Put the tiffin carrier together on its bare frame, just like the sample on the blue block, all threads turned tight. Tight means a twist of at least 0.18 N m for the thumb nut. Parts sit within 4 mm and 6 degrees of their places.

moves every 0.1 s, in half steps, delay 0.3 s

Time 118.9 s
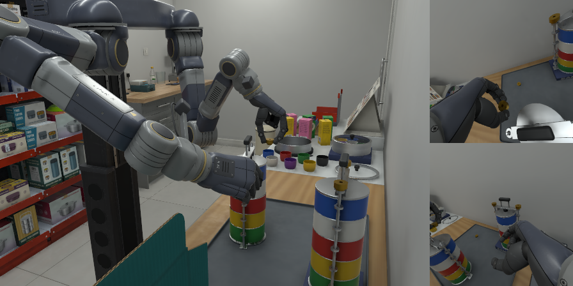C518 R514576409521570568598491480025t515519625i515574625m506543574r490540566l479539559e415501385 L540573485493600500400493498018t515470624i524437625m506436625r490457556l478458551e489580527

L452482521t500490497i499504499e435488481
L462502519t500489497m500507497e444496501
L482526509e464506520
L497526503t500493498i500503499m500506498e482506519
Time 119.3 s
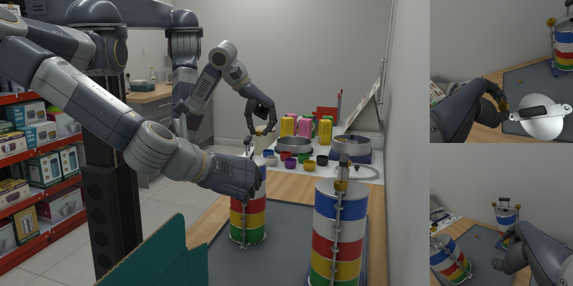C518 R514576408521570568597491480025t515519625i515574625m506543574r490540566l479539559e415501385 L532568488493600499400493497018t515470624i524437625m506436625r490457556l478458551e476577518

L501512502t500494498m499505498
hold
Lt500492498
Lt500491498
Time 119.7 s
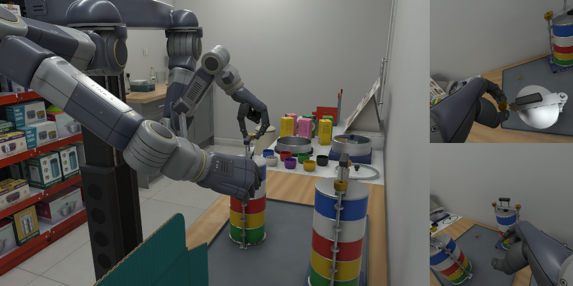C518 R514576409521570568597491480025t515519625i515574625m506543574r490540566l479539559e415501385 L528572490493600500400493497018t515470624i523437625m507436625r490457556l478458551e467578521

Lt500490498m500506498
hold
hold
Lt500491498
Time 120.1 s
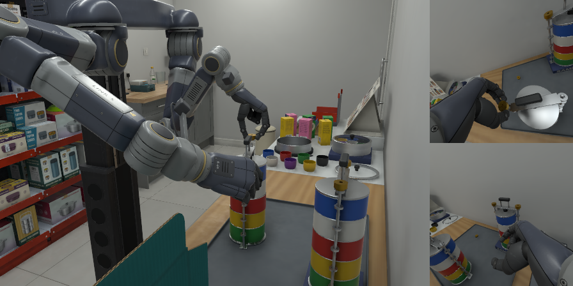C518 R514576408521570568597491479025t515519625i515574625m506543574r490540566l479539559e415501385 L528572489493600500400493497018t515470624i524438625m506436625r490457556l478458551e467578521

hold
L499502502t500493498m500505498
L497506503501500496500
L497510505500500494500e489506520
L499512504e485504514
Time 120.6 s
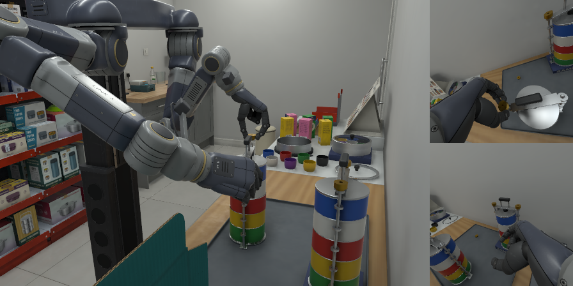C518 R514576408521570568597491480025t515519625i515574625m506543574r490540566l479539559e415501385 L528572489493600500400493497018t515470624i524437625m506436625r490457556l478458551e467578521

L499512502499500498500e491502511
L499512502e495504512
L499510502
hold
